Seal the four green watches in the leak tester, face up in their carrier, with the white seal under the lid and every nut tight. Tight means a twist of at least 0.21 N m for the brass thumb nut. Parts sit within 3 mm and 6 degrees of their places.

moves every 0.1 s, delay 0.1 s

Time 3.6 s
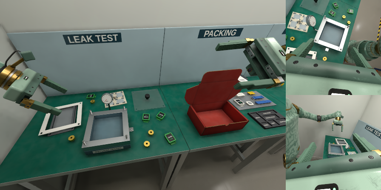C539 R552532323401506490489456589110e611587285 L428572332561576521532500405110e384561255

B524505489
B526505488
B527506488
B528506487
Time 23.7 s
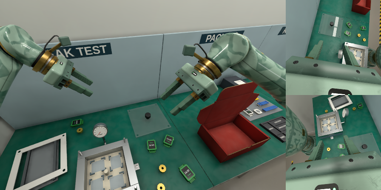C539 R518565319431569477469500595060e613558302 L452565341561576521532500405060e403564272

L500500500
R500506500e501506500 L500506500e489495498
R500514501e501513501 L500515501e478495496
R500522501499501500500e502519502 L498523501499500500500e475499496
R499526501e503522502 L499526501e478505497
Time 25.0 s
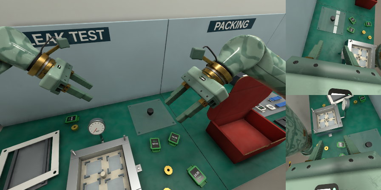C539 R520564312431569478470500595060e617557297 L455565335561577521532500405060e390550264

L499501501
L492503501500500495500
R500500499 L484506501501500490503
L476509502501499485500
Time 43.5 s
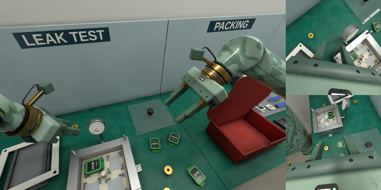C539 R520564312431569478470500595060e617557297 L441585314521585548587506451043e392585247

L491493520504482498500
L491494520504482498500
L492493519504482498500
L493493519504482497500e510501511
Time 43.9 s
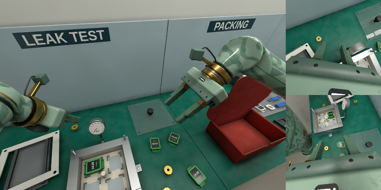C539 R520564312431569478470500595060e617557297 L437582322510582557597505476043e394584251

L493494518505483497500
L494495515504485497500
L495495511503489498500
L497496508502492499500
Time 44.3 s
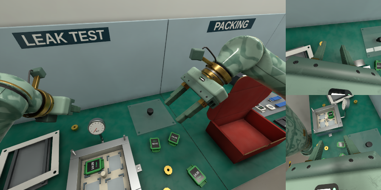C539 R520564312431569478470500595060e617557297 L434580330499578562600501501043e397584255

L498498505502495499500
hold
hold
hold
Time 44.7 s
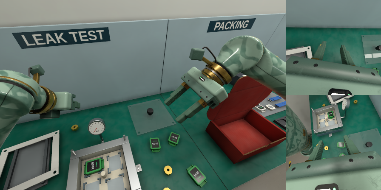C539 R520564312431569478470500595060e617557297 L433579332495577564600500509043e398583256

hold
R500500500 L500500500
Re501497498 L500501500e503499497
R500500499e501494496 Le504498495
Re502493495 Le504496493
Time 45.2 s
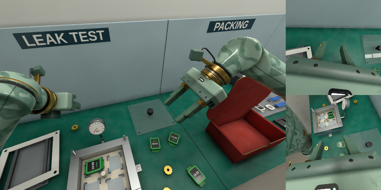C539 R520565313431569478470500595060e617558297 L433580333495577564600500509043e399584256

R500501499e501493495 Le504495492
Re501491494 Le504494491
Re502489493 Le504492490
Re502488493 Le504491488
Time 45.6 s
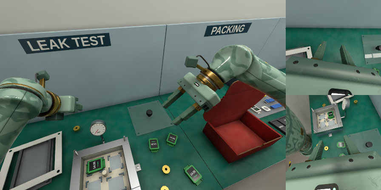C539 R519571315431569478470500595060e617559297 L432585335495577564600500509043e399587255

Re501487492 Le504489487
R500500500500500500500e501486492 Le504488487
R500501499e501486492 Le504487487
Re501486492 Le504486487
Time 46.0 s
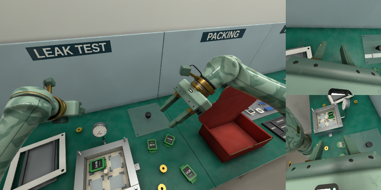C539 R518579319431569478469500595060e616562298 L431593339495577564600500509043e400591254

Re500485493 Le504485487
Re500485493 Le504484488
R501500499e500486493 Le503484488
Re500486493 Le503483489
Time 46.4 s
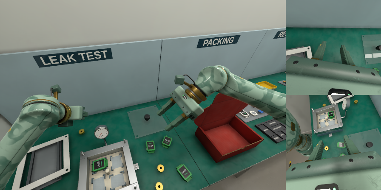C539 R517588322431569478470500595060e615565298 L429603342495577564600500509043e400594252

Re499486494 Le504483490
Re498486495 Le504483490
R500499499e498486495 Le504483491
Re498486495 Le504483491
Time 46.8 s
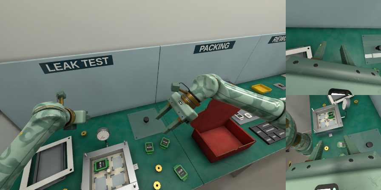C539 R516597325431569478470500595060e614568299 L428612345494577564600500509043e401596250

Re498487495 L501499499e504482492
Re497487495 Le504482493
Re497486496 L500499500e504482493
Re497486496 Le504482494
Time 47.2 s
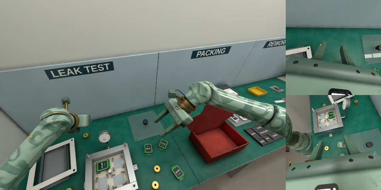C539 R515606328431569478470500595060e612572299 L428621348494577564600500509043e401598249

R500499499e497489497 Le504485495
R500499499e498492497 Le503489496
Re498493498 L500499499e502491497
R500498500500499500500 Le502493498
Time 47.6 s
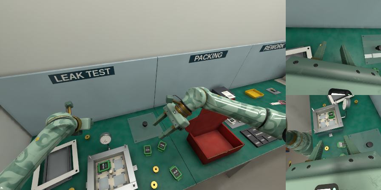C539 R514613330431569478470500595060e610574299 L427628350494577564600500509043e402598249

L500498499
hold
Re500498499 Le500497500
hold
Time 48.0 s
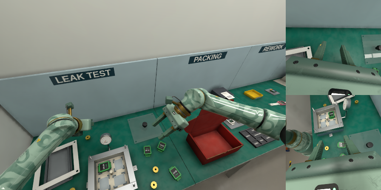C539 R514615330431569477469500595060e610574300 L427629350495577564600500509043e403598249

L500499500
hold
hold
R508503499500505502500
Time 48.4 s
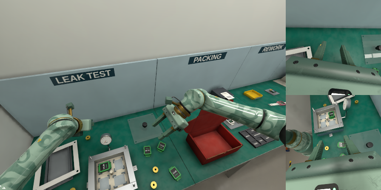C539 R514615330431569477469500595060e609575300 L427630350495577564600500509043e403598249

R516508498499510505503
R522512497497513507500
R523514497497515508500
R521515498497517508500
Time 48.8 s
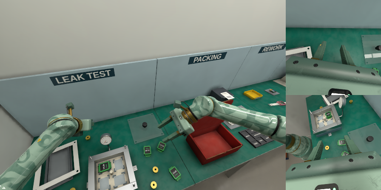C539 R520619330424563486483501599063e616573293 L427630350495577564600500508043e402598249

R519515499497517508500
R516515500497517507500
R513515501497518506500
R509516502497518506500
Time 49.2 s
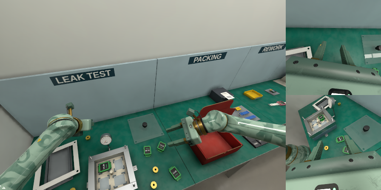C539 R528626330416555504508505600063e623569283 L427630350495577564600500508043e403598249

R507516503497518505500
R505516504497518504500
R504515504496519504500
R503516504496519504500
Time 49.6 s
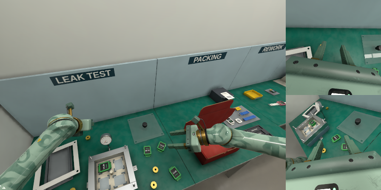C539 R531633332416549524533511594063e625571277 L427630350495577564600500509043e403598249

R502516505496518504500
R502515505496518504500
R501515506496518503500
R502515507495518502500
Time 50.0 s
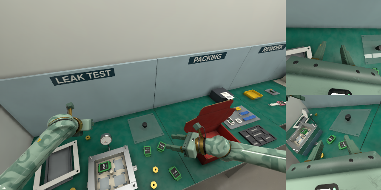C539 R532640334422547542556520581063e624576273 L427630350495577564600500509043e403598249

R502514508495518502500
R503513508494518501500
R502512507494518500500
R501511507494518499500
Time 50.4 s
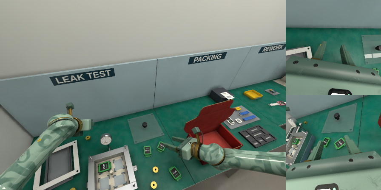C539 R533646337435549557574527561063e622578277 L427630350494577564600500509043e403598249

R500510507493518498500
R499509507492517496500
R498508506492517495500
R497507505493517495500
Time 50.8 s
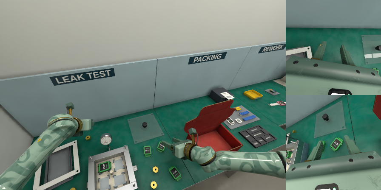C539 R533650340452558566588529538063e618582280 L427630350494577564600500509043e403598249

R496507505493517495500
R496506505493517494500
R496505504494517494500
R495504503494518493500
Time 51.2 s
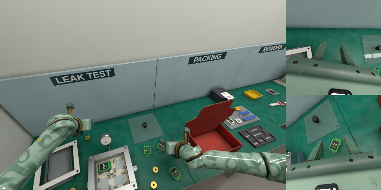C539 R531653342474568569596524513063e611590282 L427630350494577564600500509043e403598249

R495503503495518493500
R494503502495517493500
R493502501496517493500
R493502500497518493500
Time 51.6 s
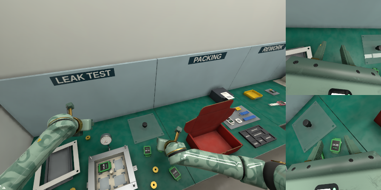C539 R529655343498575567598515487063e599601282 L427630350494577564600500509043e403598249

R493502499497517493500
R494501498497515493500
R494500498498513494500
R495499498499510495500
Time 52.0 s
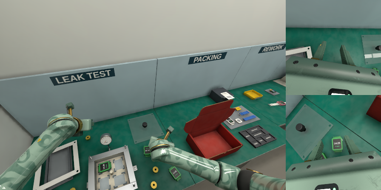C539 R526656342520577561593504464063e583611280 L427630350494577564600500509043e403598249

R497499498499507497500
hold
R500500499500501499500
hold
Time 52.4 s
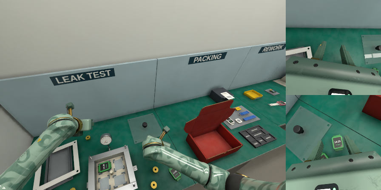C539 R525656342528577558590500456063e574614278 L427630350495577564600500509043e403598249

hold
R504509501
R507519502
R508522502500501500500
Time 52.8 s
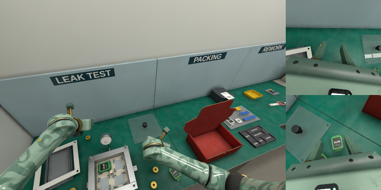C539 R526659342528576558590500456063e574614278 L427630350495577564600500509043e403598249

R506519502
R503514500
R502510500
R501505500
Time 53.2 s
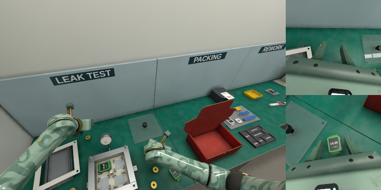C539 R528666343529576558589500455063e575613279 L427630350495577564600500509043e403598249

hold
hold
R500500499500500500465
hold
hold
